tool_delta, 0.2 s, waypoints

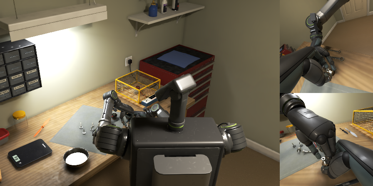R -41 1195 1604, -59 71 -38, -54 0 84, 9, tips 18 37 148, 19 76 149, 8 53 75, -12 51 67, -26 50 61. L -47 1165 1601, 0 100 0, -96 0 -28, 11, tips 18 -35 148, 18 -76 150, 8 -51 88, -12 -48 78, -25 -47 70. Camera 2075, 2 50 87, 100 -4 0

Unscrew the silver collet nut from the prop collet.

R499500502500499500491t501512497i501487496m500500501r500500500l501499501 L500500501500500500501t500500500i500500500m500499499r500500503l500501501
